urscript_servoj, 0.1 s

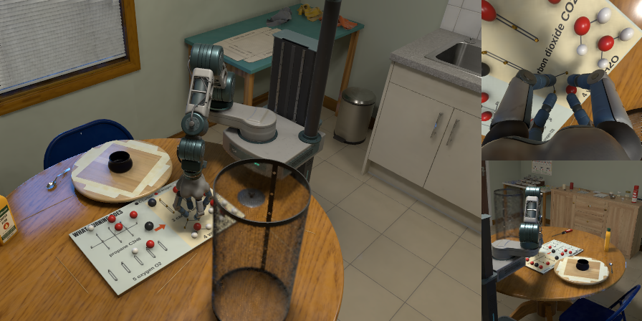R joints 68 -100 38 106 0 36 -37, 449 51 73, 0 0 -100, 35 94 0, 35, tips 0 -27 157, 27 0 157, 0 27 157, -27 0 157. Torso joints 596. Base. Camera 1195 874 1135, -61 -51 -60, -67 74 5
servoj([1.1954, -1.7524, 0.6553, 1.8519, -0.0043, 0.6330, -0.6533])
rq_move(199)
set_thumb([0.000, -0.027, 0.157])
set_index([0.027, 0.000, 0.157])
set_middle([0.000, 0.027, 0.157])
set_ring([-0.027, 0.000, 0.157])
set_torso([0.596])
set_base([0.000, 0.000, 0.0000])

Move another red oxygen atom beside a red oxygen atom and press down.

servoj([1.1189, -1.6170, 0.7214, 1.7195, 0.0065, 0.6968, -0.6055])
rq_move(198)
set_thumb([0.000, -0.027, 0.158])
set_index([0.028, 0.000, 0.157])
set_ring([-0.028, 0.000, 0.157])
set_base([0.000, 0.000, -0.0002])
